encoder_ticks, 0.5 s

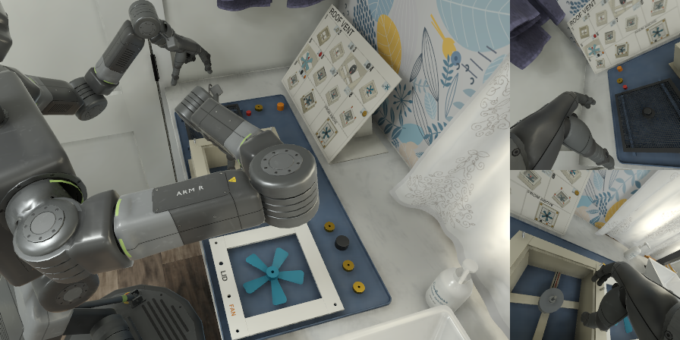R joints 101 29 -104 119 66 -103 131, 422 -126 123, 0 0 -100, 74 -68 0, 61, tips 15 9 124, 24 84 126, 6 84 126, -10 40 66, -22 39 60. L joints 41 29 -11 111 30 -106 20, 503 271 148, 0 0 -100, -100 0 0, 96, tips 15 12 123, 24 -105 124, 6 -106 125, -10 -40 66, -22 -39 60. Torso joints 350. Base. Camera 38 -630 822, 42 53 -74, 80 -61 2
3197,2373,868,3398,2801,878,3539,61,15,9,124,24,84,126,6,84,126,-10,40,66,-22,39,60,2509,2380,1918,3311,2395,844,2280,96,15,12,123,24,-105,124,6,-106,125,-10,-40,66,-22,-39,60,350,0,0,2048

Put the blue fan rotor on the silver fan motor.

3219,2782,815,3617,2632,1210,2993,60,15,8,124,24,85,126,6,85,126,-10,40,66,-21,39,60,2510,2380,1918,3309,2395,845,2279,96,15,12,123,24,-105,124,6,-106,125,-10,-40,67,-21,-39,60,350,0,0,2048
